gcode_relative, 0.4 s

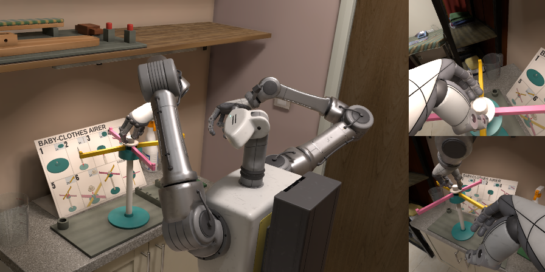R 332 -257 365, -6 58 -81, 99 10 0, 34, tips 15 26 134, 25 76 135, 7 76 136, -11 43 71. L 560 -59 336, 39 -3 -92, -7 -100 0, 37, tips 14 -24 134, 25 -77 135, 7 -77 135, -11 -43 71. Base. Camera -482 1005 922, 53 -77 -36, -80 -59 8

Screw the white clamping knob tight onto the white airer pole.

T1 G91 G1 X-0.2 Y0.6 Z0.1 A0.0 B0.0 C0.0 S34.1
T2 G91 G1 X-0.1 Y-0.4 Z0.0 A-0.1 B-0.2 C3.1 S36.1
